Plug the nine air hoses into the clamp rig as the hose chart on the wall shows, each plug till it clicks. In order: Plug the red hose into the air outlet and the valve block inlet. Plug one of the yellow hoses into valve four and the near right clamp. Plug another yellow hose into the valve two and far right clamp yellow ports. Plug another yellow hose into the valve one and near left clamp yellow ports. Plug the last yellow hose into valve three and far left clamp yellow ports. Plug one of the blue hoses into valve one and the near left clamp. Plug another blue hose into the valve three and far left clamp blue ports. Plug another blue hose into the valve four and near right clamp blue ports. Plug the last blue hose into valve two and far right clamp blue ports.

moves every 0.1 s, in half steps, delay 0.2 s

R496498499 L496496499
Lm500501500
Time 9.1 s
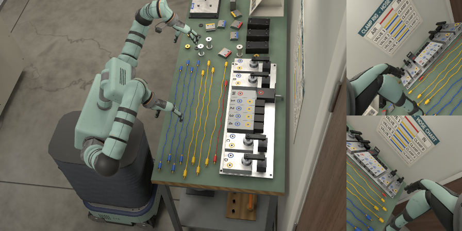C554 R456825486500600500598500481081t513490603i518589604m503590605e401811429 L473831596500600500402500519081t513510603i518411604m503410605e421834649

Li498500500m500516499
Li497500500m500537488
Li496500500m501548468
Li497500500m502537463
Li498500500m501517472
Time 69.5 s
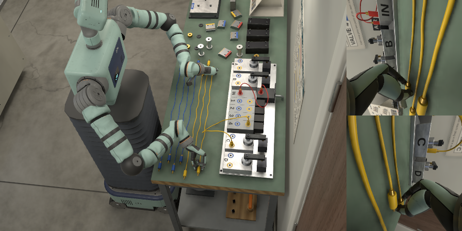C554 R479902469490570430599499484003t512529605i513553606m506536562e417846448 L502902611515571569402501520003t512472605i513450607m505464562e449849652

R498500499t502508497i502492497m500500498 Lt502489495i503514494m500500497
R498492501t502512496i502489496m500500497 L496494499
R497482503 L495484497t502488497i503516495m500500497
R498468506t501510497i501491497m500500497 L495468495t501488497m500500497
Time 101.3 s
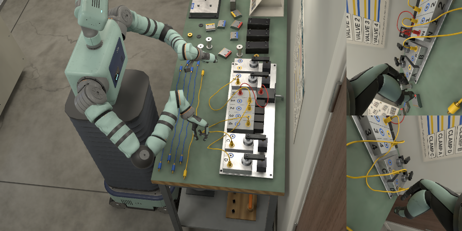C554 R480874484491583446598497479010t513523605i513556605m505537562e422841447 L498874601509583555401502513011t513477604i513444605m505463562e442860646

R445538440483496508500 L466536520516502500500
R455542451486498507500e464484470 L471540517514502502500
R465546462489498503500 L478544513512502501500
R477548476491498502500 L487550509508502500500
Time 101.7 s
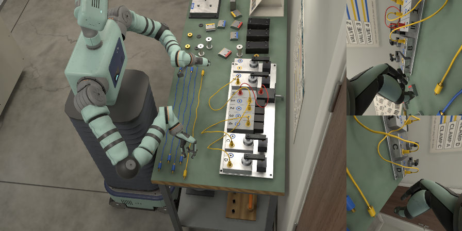C554 R467882470489575435598499482010t513523605i513556605m505537562e411838438 L491882606511575565401501515011t513477604i513444605m505463562e437861650

R490552491493498502500 L493552504504502499500
R498540501 L498540501e509492504
R499516502 L499516502502500501500
hold
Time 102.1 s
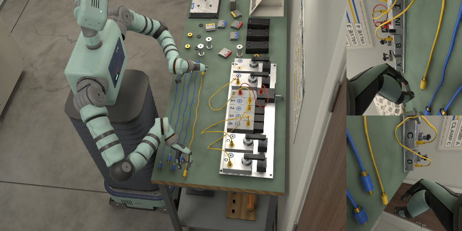C554 R464894465488571430599500483010t513523605i513556605m505537562e409840439 L488894607512571570401500517011t513477604i513444605m505463562e437860652

hold
hold
hold
R499498502
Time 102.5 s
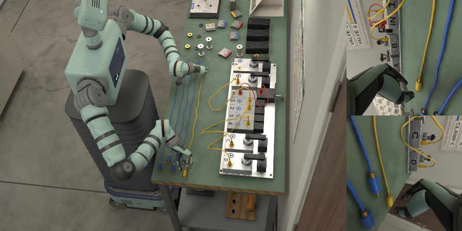C554 R464895465488571430599500483010t513523605i513556605m505537562e409840439 L488895607512570570401500517011t513477604i513444605m505463562e437860651

R501498504 L499498502
hold
hold
hold
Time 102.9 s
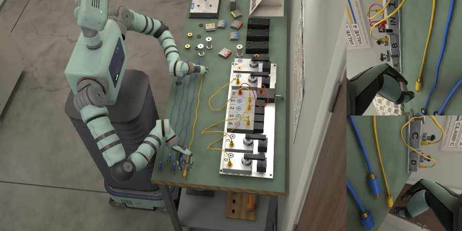C554 R464895466488571430599500483010t513523605i513556605m505537562e409841439 L489895608512570570401500517011t513477604i513444605m505463562e438860652

R498508499 L498508499498502499500
R497518497500496500500 L498520499
R496522499 L498524499498502499500
R498522501 L498522499
R498518501 L498518501
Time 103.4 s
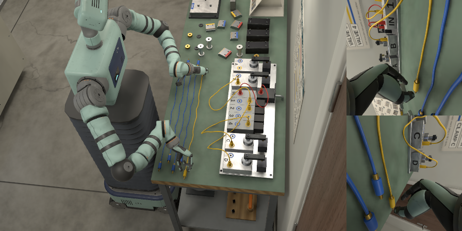C554 R464898465490571430599500485010t513523605i513556605m505537562e409841439 L488898607513571570402500518011t513477604i513444605m505463562e438859652

R498514499t500504500i500497500e507500504 L498514501t500497500i500502500
R498508499t500506500i500495500 L498510501t500495500i500504500
R499502502 L498504499
R498500501t500506500i500495500 Lt501495500i501505500
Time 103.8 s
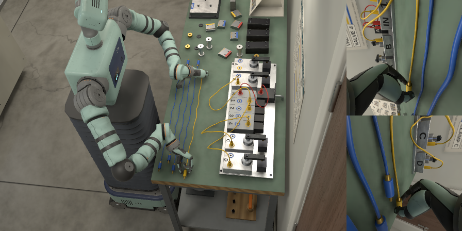C554 R464902465490571430599500485008t513525605i513555605m505537562e410842440 L488902607513571569402500518010t513476604i513445605m505463562e438859652

Rt501506500i501494500 Lt501495500i501506500
Rt501502499i501497499 Lt501495500
Rt501506498i501494498m500500499 L498502501t501495500i501507500
R498500499499500502500t502510496i502490496m500500497 Lt501497499i501506498
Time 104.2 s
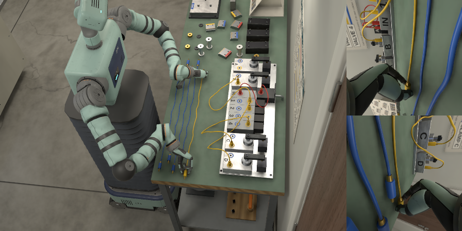C554 R464902465490571430599500485003t512529605i513552606m505537562e410842440 L489902607513571569402501518004t512472605i513447606m505463562e438859652

Rt502512496i502488496 L498500501t501493497i501510496m500500498
R497492503t501511496m500500497 L498494501t502489496i503514495m500500497
R497482505i502488496m500500497 L496484499i502513495
R498468506t501509497i502489497 L497468495t501490497i501510497m500500497e502498499
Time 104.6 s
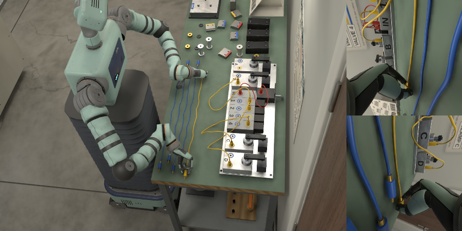C554 R464902465489571430599500485002t513530604i513551605m505537560e410842440 L489902607513571569402501518003t512471605i513449606m505463561e438859652

R498460506t501506499i501493498m500500497 L496460493t501493498i501506498
R500458508t501505499i501494499 L496460493t501495499i501504499m500500497
R500464508m500500498 L498464493t501494498i501505498
R499478504 L499478498t501492498i501507498m500500497
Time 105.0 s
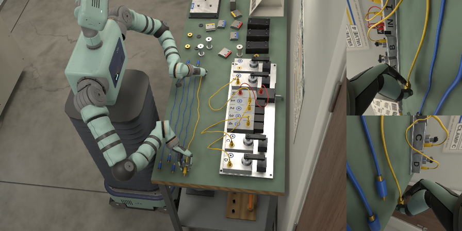C554 R464896467489571430599500485002t512529605i513551606m505537557e409841439 L488896606513571569402500518003t512471605i513449606m505463558e438860651

Rt500506498 L498492499t500494498i500505498m500500499
hold
hold
R509480513509502496500 L508480502492500500500i501506499
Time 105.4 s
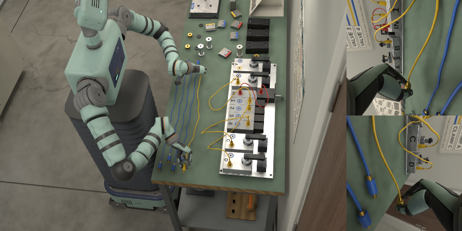C554 R464892467489571430599500485003t512529605i513551606m506537555e409841439 L488892605513571569402500518003t513471604i513449605m505463555e437860650

R523460524519502492500e517482498 L516460502479498501500
R535446532527504491500 L524446502471496501500e515476521
R542436538534506490500 L530436504467494500500e519472522
R543432540536506491500 L534432505465492501500e517470521
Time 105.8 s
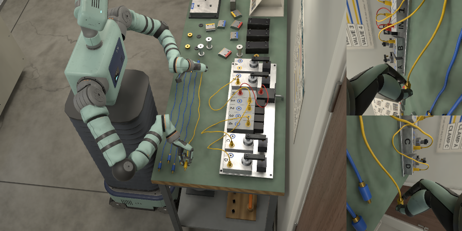C554 R468887471491577437599498484003t512529605i513551606m506537555e412838439 L491887605512578562401502517003t512471604i513449606m505463556e439857653

R543432540536506489500 L534432505463492501500
R545432541536506489500 L532432502463494499500
R545434541534506488500 L532436504463494499500
R549438542534506488500 L535440507463494501500
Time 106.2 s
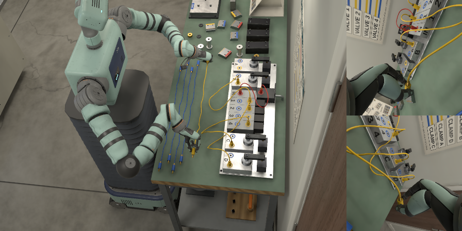C554 R478873480495592461597496478003t512529605i513551606m506537555e418833439 L498873605509592539401505511003t512471604i513449606m505463556e442851657

R553444543536504489500t502506498i501494497m500500501 L537444508463494501500
R557450544537504487500t502507498i501492497 L539448508463494499500
R560454547537506487500t502509498m500500499 L541454511463494499500
R564462550536506489500t501510497i501491497 L544462514463494499500
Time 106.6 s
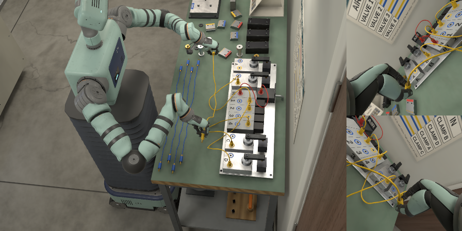C554 R490861490502599487596494473003t512529604i514551606m506537556e424830443 L506861605507599512400506505003t512471604i513449606m505463556e444846661

R569470553536506489500t501511497i501490497m500500498 L545470516463492499500t502493499i501507498
R574478557535506486500t501512496i501489496m500501498 L549478519463492499500t502492498i501508497
R578484558535506486500 L551484519463494499500t502491497i501509497m500500499
R582494559535506486500 L553492520465494499500t501490497i501510497m500500498
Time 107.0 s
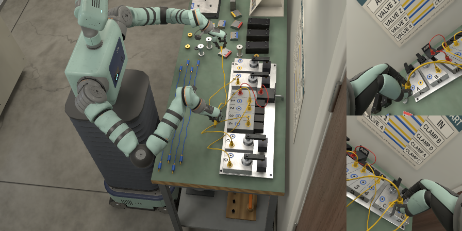C554 R506854502510599514594495467002t513529605i513551605m506537554e432832451 L517854607507598484400506497003t512471605i513449606m505463556e444845662

R584500559535506486500m500500499 L552500522465494499500t501489496i502511496
R584506557533506486500 L553506520465494499500i502512496m500499498
R580514556532506488500 L551514518468494498500
R566536548532504488500 L542536507468494498500
